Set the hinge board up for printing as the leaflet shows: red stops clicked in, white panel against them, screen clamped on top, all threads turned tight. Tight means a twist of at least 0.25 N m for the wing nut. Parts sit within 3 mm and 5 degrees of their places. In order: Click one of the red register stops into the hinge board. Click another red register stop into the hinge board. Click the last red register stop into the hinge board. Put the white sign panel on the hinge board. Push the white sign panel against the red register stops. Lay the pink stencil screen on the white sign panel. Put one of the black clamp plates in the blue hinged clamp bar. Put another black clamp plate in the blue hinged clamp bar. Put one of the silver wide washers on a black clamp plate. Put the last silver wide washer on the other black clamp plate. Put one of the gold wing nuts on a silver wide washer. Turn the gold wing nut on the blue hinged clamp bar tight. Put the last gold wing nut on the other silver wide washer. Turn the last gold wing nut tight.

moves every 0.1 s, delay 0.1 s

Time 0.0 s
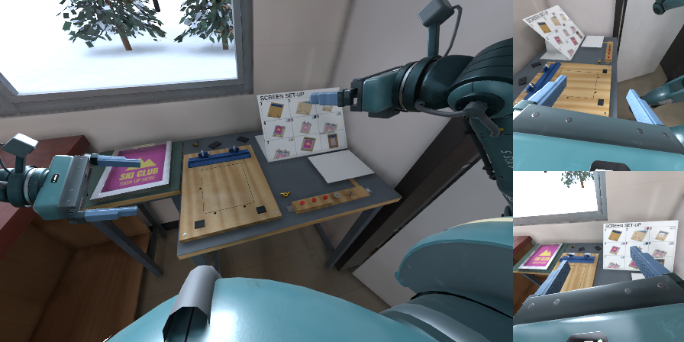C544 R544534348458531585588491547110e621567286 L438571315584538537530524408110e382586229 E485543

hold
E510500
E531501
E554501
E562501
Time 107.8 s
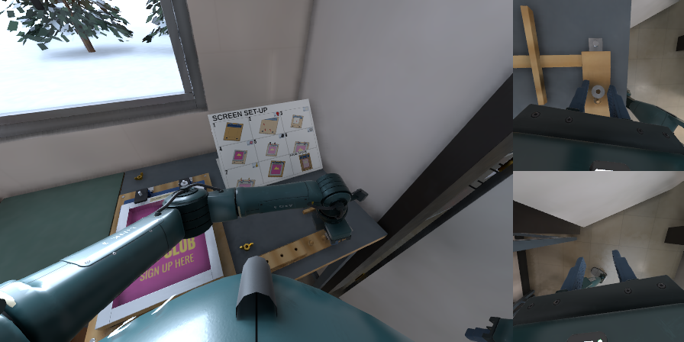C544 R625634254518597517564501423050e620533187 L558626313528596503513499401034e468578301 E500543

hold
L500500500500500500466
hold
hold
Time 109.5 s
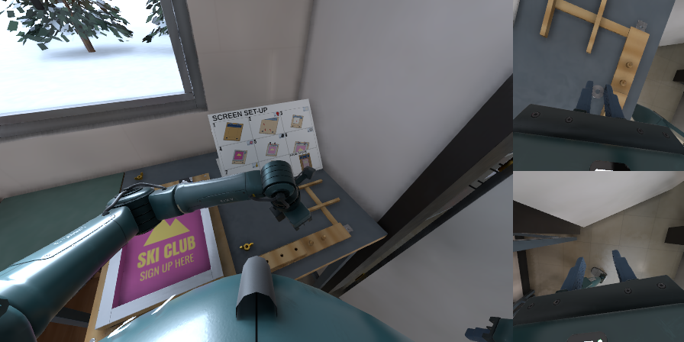C544 R625634254518597517564501423050e620533187 L528614320534592518550499413021e436581303 E500543

L436496515504476496500
L435496515504476496500
L435496515505477497500
L436496515505477497500
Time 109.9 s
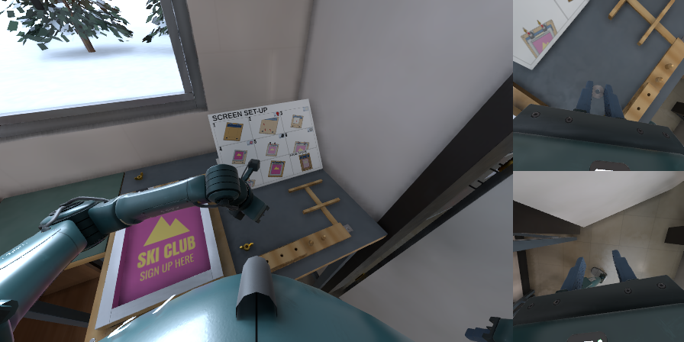C544 R625634254518597517564501423050e620533187 L500612326531589535576499435021e411582294 E500543

L435495515505477498500
L435495515505477498500
L435496514506477499500
L434496514506477499500
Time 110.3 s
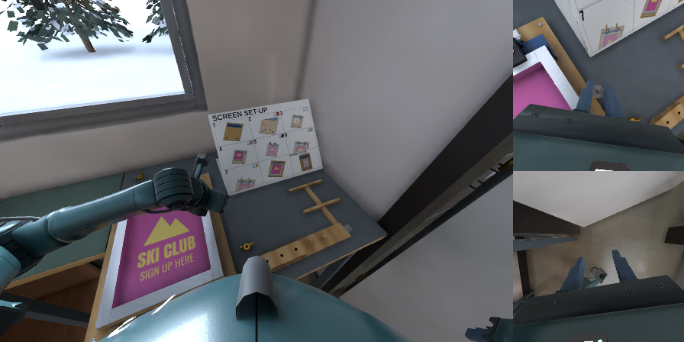C544 R625634254518597517564501423050e620533187 L472610333520584550594499465021e392578280 E500543

L434495514506477499500
L433495514506477500500
L433495514506477501500
L434495513506477501500
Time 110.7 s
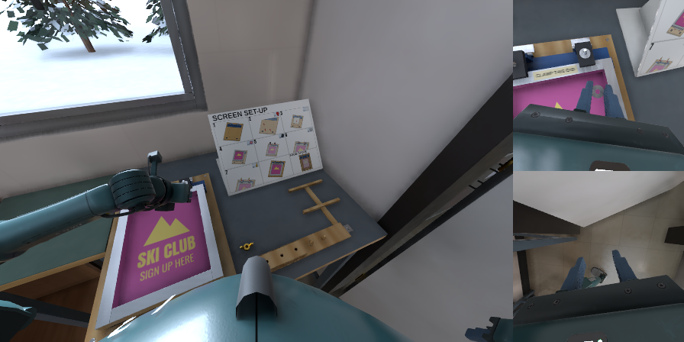C544 R625634254518597517564501423050e620533187 L443608339501579561600499499021e379571265 E500543

L437495511506478502500e488481482
L442496510505479502500e490483486
L452498509504483502500
L462503507503487502500
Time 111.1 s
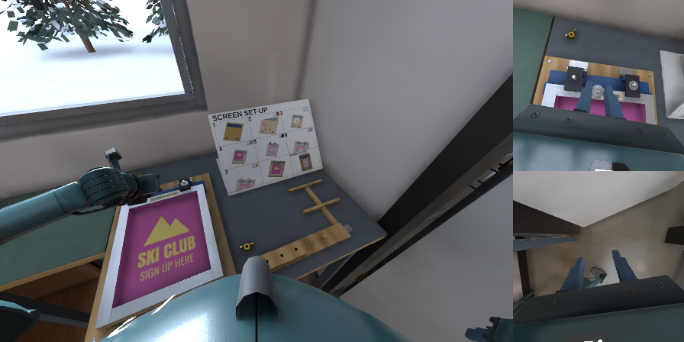C544 R625634254518597517564501423050e620533187 L416605344479574564595500531021e373563257 E500543

L477508504502492501500
L489510501501496501500
L496507500
hold
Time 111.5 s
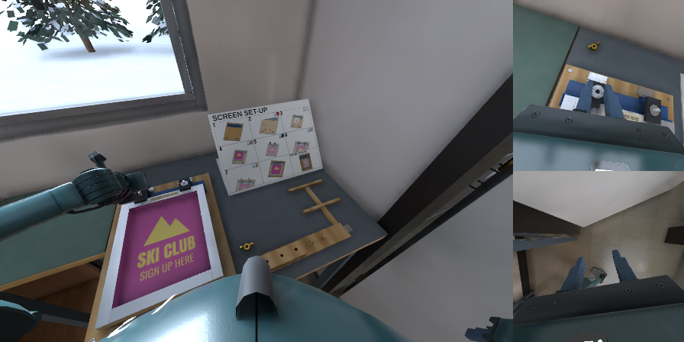C544 R625634254518597517564501423050e620533187 L405608346469571563590500544021e372562255 E500543

hold
hold
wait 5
L500501500
L500503500501500499500
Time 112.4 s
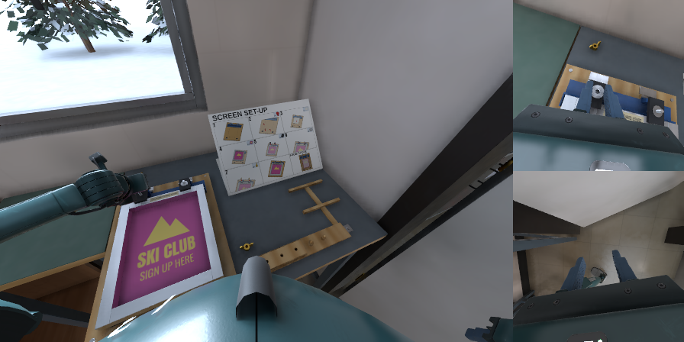C544 R625634254518597517564501423050e619533187 L405609346469571563590500544021e372562255 E500543

L500506500
L499506500501500499500
L500505500
L500504500
